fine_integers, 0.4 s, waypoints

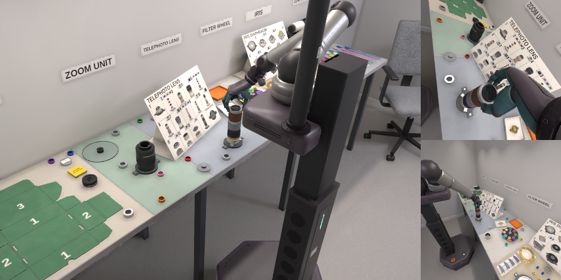R 394 -124 189, 0 0 -100, 69 72 0, 50, tips 16 13 124, 24 79 125, 6 78 125, -10 43 56, -22 42 51. Base. Camera -538 1065 1056, 55 -61 -57, -73 -69 3
39361,-12356,18937,-11647,-29138,19,5002,1594,1338,12423,2386,7865,12544,582,7813,12515,-1021,4305,5599,-2195,4213,5106,0,0,0

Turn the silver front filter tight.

39303,-12303,18880,-13238,-28438,5,3542,2208,4368,11713,2202,6264,12269,546,6326,12085,-1056,4260,5551,-2140,4163,5138,0,-3,0
